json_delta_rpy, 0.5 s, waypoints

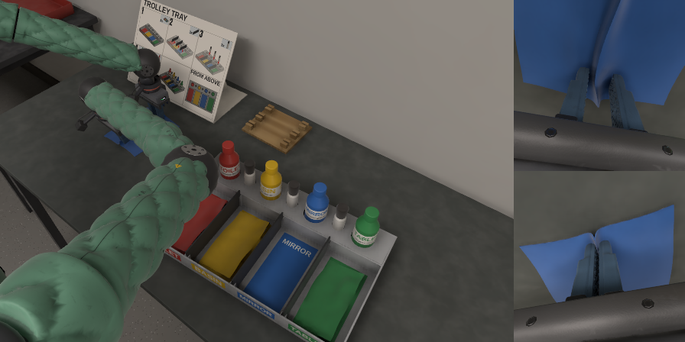R 667 448 15, 18 0 -98, 4 100 0, 3. L 807 441 15, -1 0 -100, 4 100 0, 24. Base. Camera 186 -472 922, 52 41 -75, 62 -79 0

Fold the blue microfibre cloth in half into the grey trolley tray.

{"right": {"position": {"x": 0.2, "y": -0.2, "z": -1.6}, "rotation": {"roll": -0.6, "pitch": 0.2, "yaw": -0.7}, "grip": 0.05}, "left": {"position": {"x": 1.0, "y": -0.2, "z": 0.1}, "rotation": {"roll": 0.0, "pitch": 0.1, "yaw": -0.6}, "grip": 0.16}, "base": {"forward": 0.0, "left": -0.4, "turn_left": 0.0}}
